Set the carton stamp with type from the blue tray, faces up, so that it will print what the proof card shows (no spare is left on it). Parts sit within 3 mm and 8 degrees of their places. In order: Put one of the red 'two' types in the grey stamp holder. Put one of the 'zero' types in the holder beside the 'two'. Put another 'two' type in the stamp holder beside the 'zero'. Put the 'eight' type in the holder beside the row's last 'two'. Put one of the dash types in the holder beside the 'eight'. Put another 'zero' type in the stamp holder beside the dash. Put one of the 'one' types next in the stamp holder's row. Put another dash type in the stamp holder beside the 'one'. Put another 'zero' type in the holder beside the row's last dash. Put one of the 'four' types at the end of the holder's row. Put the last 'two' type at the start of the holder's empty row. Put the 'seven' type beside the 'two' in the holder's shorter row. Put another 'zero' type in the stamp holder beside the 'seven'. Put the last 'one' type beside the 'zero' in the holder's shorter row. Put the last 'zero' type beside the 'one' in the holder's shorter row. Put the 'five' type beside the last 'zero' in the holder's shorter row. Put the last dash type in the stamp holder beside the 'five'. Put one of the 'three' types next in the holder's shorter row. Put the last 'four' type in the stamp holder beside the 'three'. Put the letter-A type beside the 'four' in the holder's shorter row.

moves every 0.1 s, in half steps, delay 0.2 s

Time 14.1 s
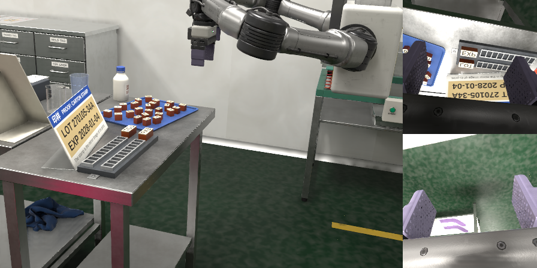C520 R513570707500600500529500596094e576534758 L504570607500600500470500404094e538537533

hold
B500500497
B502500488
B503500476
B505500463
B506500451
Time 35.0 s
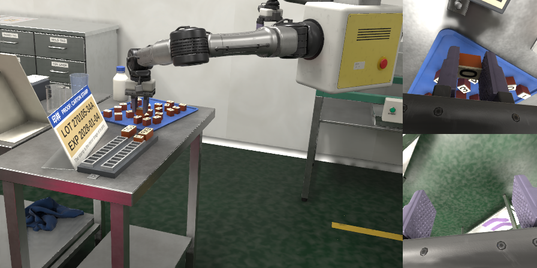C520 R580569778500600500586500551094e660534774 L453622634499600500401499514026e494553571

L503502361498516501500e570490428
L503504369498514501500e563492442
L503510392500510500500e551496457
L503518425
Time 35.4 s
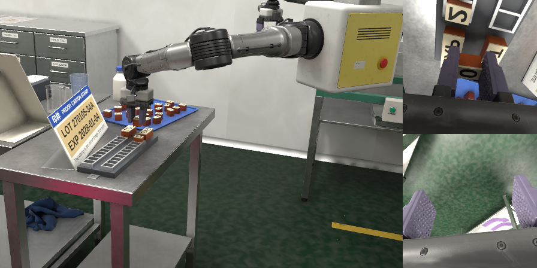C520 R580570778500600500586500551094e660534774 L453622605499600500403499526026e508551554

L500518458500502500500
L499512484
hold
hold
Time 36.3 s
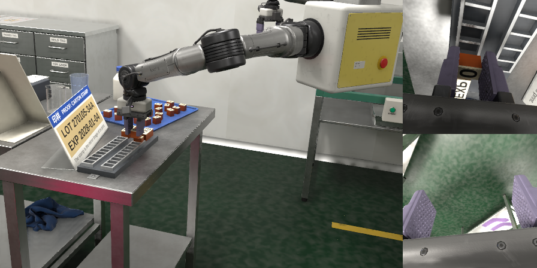C520 R580570778500600500586500551094e660534774 L454626591500600500404500529026e516550547

L502518499
L500516500
L499514503
L500510500
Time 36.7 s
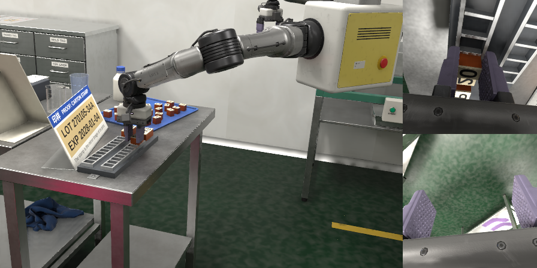C520 R580570778500600500586500551094e660534774 L454631591500600500404500529026e515550548

L500506500
hold
hold
L500506500500500500510
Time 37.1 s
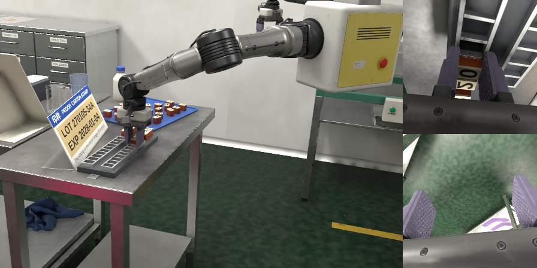C520 R579570778500600500586500551094e660534774 L454633591500600500404500529026e514551549

L500506500500500500506
hold
hold
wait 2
L500486500
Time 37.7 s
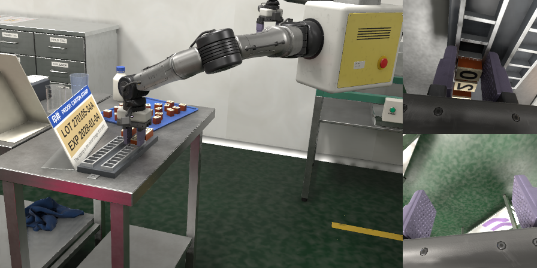C520 R579570778500600500586500551094e660534774 L454634591500600500404500529032e514551549

L499466503
L499454524500490500500e503496498
L495454564500474500500e484504512
L492468604500458500500e458508535
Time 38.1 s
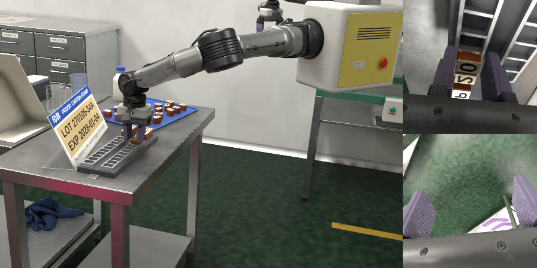C520 R580569778500600500586500551094e660534774 L454630592500600500404500529032e514550549

L490484627500442500500e440508554
L489496634500432500500e430510570
L489498634500428500500
L491500633500428500500
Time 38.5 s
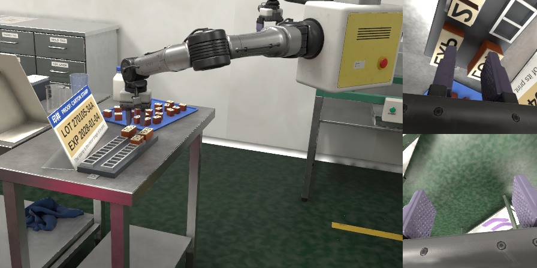C520 R579570778500600500586500551094e660534774 L452624613500600500400500496032e507551555

L492500635500426500500
L492506630500428500500
L490512624500430500500
L492522597500444500500
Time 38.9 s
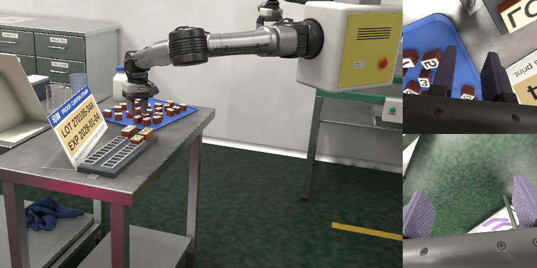C520 R579570778500600500586500551094e660534774 L450624640500600500415500447032e493553572

L496532561500464500500
L500532526500480500500
L500518507
hold
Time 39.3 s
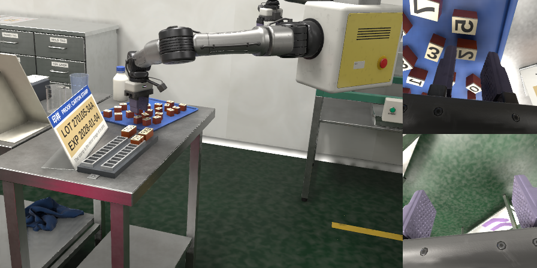C520 R579569778500600500586500551094e660534774 L449628657500600499436500423032e485555589

hold
hold
L500514500
L500530500
L503534501
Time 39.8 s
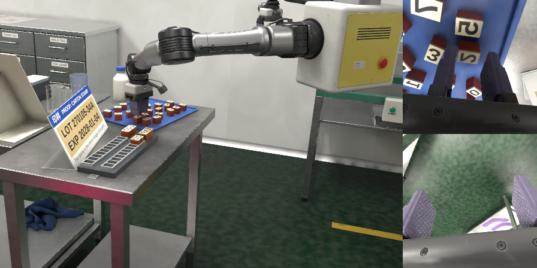C520 R579569778500600500586500551094e660534774 L449630658500600499439500421032e484556590

L501526502
L500514500
hold
hold
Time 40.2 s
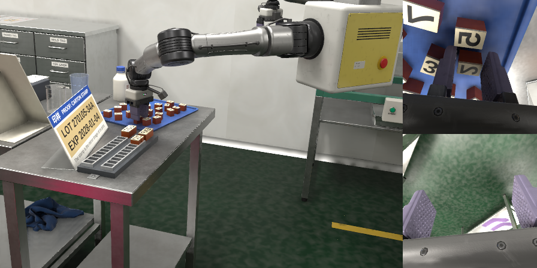C520 R580570778500600500586500551094e660534774 L449636658500600499439500421032e484557592

L500500500501500502496
hold
L500500500500500500500
hold
L500500500500500500496
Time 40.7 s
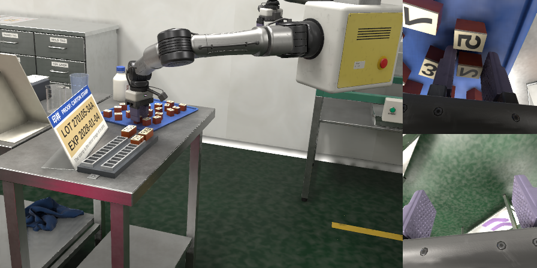C520 R580570778500600500586500551094e660534774 L449637658499600500439500421032e484557592

hold
L500500500500500500496
L500498500
L500492500
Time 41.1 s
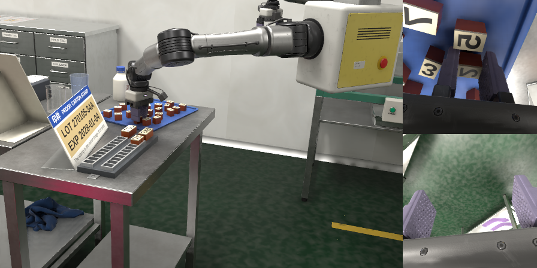C520 R580570778500600500586500551094e660534774 L449637658500600500439500421027e484557592

L500474500
L501456497
L500442486500504500500
L500440467500510500500
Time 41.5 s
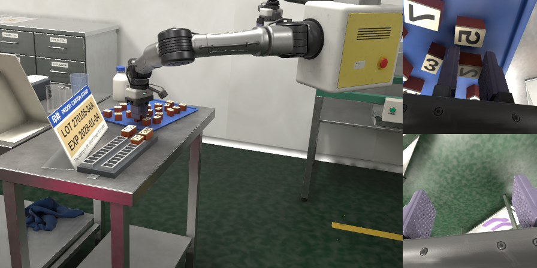C520 R580570778500600500586500551094e660534774 L449633658500600500439500421026e484557591

L500454429500526500500
L504474394499544498500
Re500500500 L508490373499558498500e554492405
L507498368500564500500e559496406
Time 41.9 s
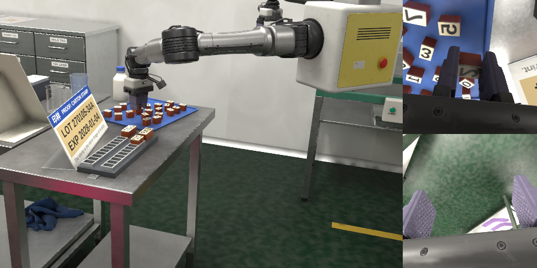C520 R579569778500600500586500551094e660534774 L449623648499600500429499429026e488554582

L506500371500566500500e564496413
L505500369500568500500e564492422
L504500370500568500500e564492429
L505502369500566500500e566492435
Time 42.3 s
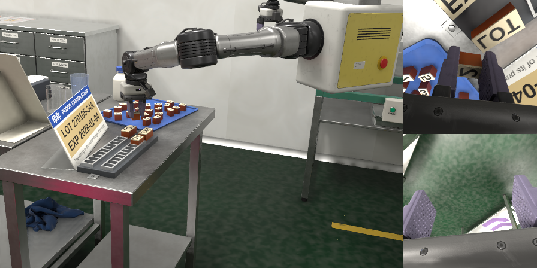C520 R580569778500600500586500551094e660534774 L451622622500600500406500467026e499553563

L505504376498564501500e560494446
L504508386498560501500e554498454
L504514415500544500500e535496473
L502520447500526500500e518496487
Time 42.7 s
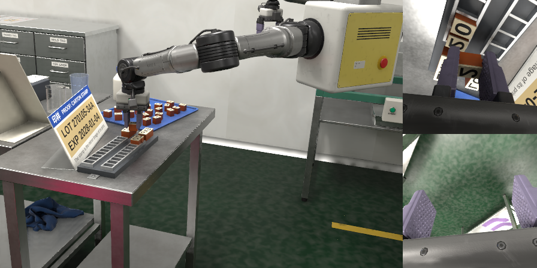C520 R580570778500600500586500551094e660534774 L452622596500600500401500513026e513551550

L501514478500512500500e506504494
Le503504498
L500500500
hold
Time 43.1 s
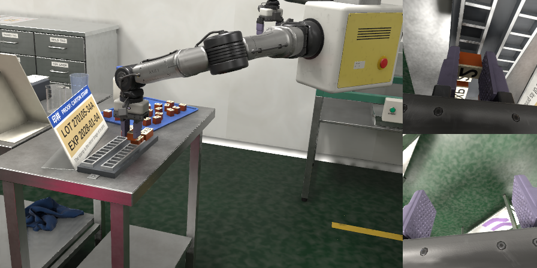C520 R580569778500600500586500551094e660534774 L452625586500600501404500529026e518551546

L500502500
L501514502
L501526502
L501528502
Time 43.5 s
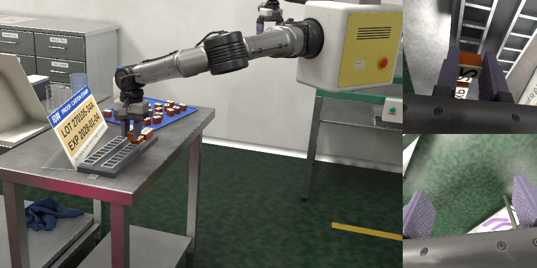C520 R580570778500600500586500551094e660534774 L452626586500600500404500529026e518551546

L500524500
L498518501
L498516501
L500512500
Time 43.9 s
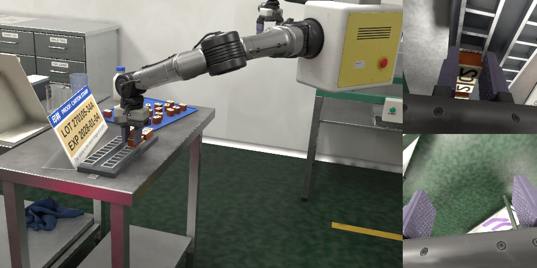C520 R580570778500600500586500551094e660534774 L452631586500600500404500529026e516552547

L500508500
L500504500
hold
hold
L500504500498500501510
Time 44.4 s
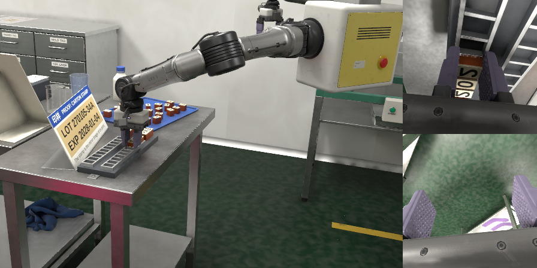C520 R579570778500600500586500551094e660534774 L452633586500600501404500529026e516552548

L500504500498500501509
hold
L500504500500500500500
hold
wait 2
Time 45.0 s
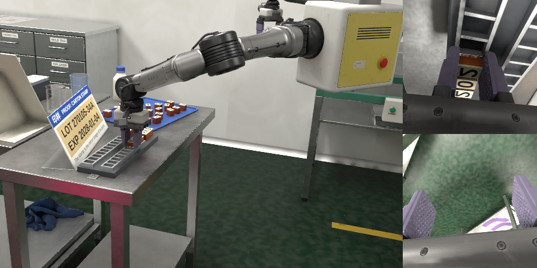C520 R579570778500600500586500551094e660534774 L452633586500600500404500529026e516552548

hold
L500488500
L500468500
L504456521
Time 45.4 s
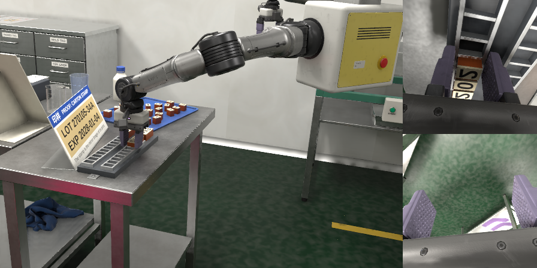C520 R580570778500600500586500551094e660534774 L452633586500600500404500529035e515552548

L510456557e495500503
L516468596500498500500
L518482619500496500500
L520494627500494500500
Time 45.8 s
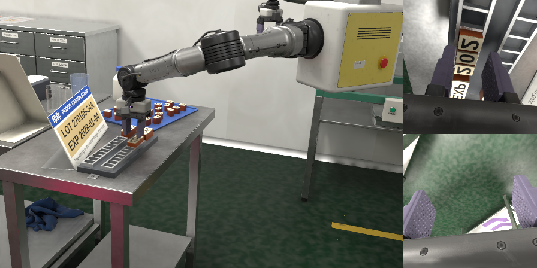C520 R579570778500600500586500551094e660534774 L454625593499600500404499529035e516551547

L519498628
L520500627502496499500
L520500627502494499500
L521500628500494500500
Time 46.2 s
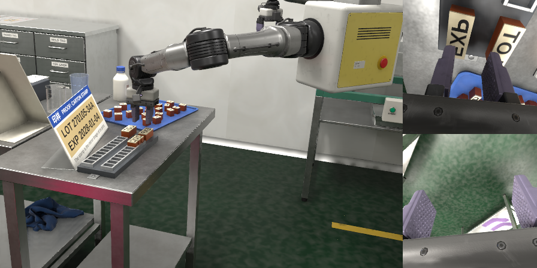C520 R579570778500600500586500551094e660534774 L458624619499600500403499526035e506551556

L521500628500494500500
L520500627
L519502625502496499500
L520506622500496500500
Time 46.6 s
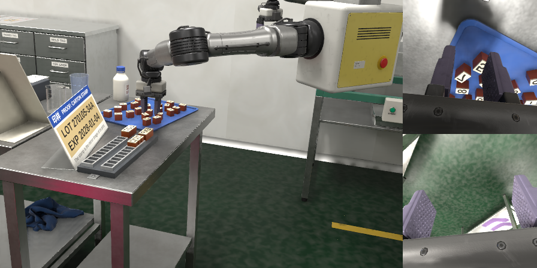C520 R580570778500600500586500551094e660534774 L461624642499600500402499522035e494553571

L518512616500494500500
L515522592e469506586
L509534556
L503530524
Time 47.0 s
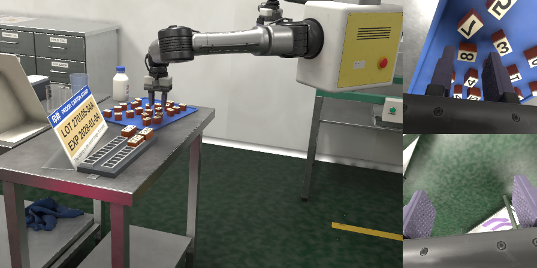C520 R579570778500600500586500551094e660534774 L465625667500600500402500519035e484555591

hold
L500504500
hold
hold
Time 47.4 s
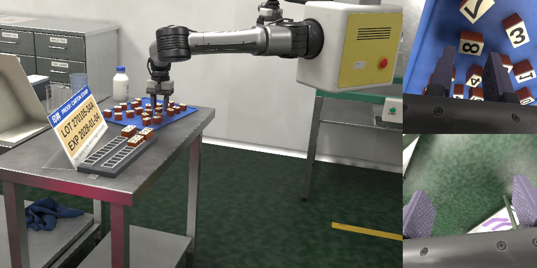C520 R580569778500600500586500551094e660534774 L467630675500600500402500518035e482556600

L500514500
L500528500
L502534499
L502526499
L500516500
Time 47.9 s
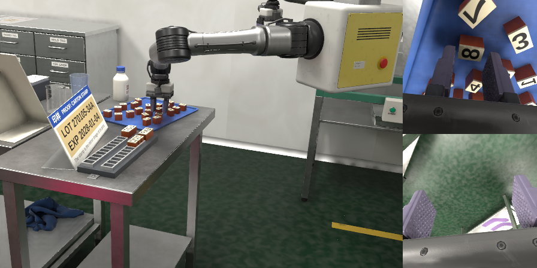C520 R580570778500600500586500551094e660534774 L467634675500600500402500518035e481557600

hold
hold
hold
L499498498500500500496
hold
